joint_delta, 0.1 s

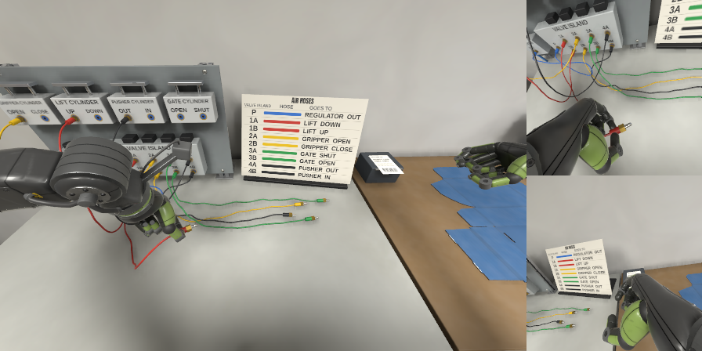R joints 124 102 -103 97 -55 63 -159, 412 -438 1087, 15 77 -62, 98 -18 1, 15, tips 17 25 106, 17 68 107, 6 43 74, -10 40 66, -21 39 59. L joints 116 59 -99 138 -87 87 -62, 331 169 988, -22 -36 -91, -76 -52 39, 0, tips 18 -36 106, 19 -56 108, 7 -45 63, -10 -42 56, -22 -42 51. Torso joints 367. Base. Camera 105 -4 1345, 76 -1 -65, -2 -100 0

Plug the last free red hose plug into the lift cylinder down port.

R500500500500500500500501t500501500i500500500m500500500r500500500l500500500 L527598494486519567433500t503478485i505522482m500500500r500500500l500500500 B500500500
